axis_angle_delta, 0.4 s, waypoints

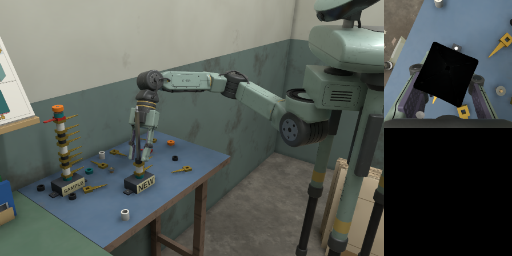R 738 51 116, 6 49 -87, 99 -12 0, 34. Base. Camera 481 966 608, 9 -92 -39, -99 -11 3

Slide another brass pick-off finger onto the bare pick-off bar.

position: -0.1 -0.7 0.4; rotation: -0.99 -0.04 0.16 0.1; gripper: 3.9
base: 0.0 0.0 0.0
